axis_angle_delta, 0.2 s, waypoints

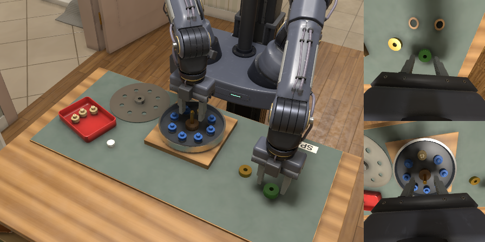R 457 39 92, 0 0 -100, 2 100 0, 49. L 547 310 47, 0 0 -100, 3 100 0, 49. Base. Camera 1171 414 822, -63 -36 -69, -49 87 -1

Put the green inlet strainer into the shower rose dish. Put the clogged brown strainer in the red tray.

right position: 0.0 -0.1 -3.0; rotation: 0.63 -0.56 -0.54 0.1
left position: 0.0 0.0 -1.6
base: 0.0 0.0 0.0
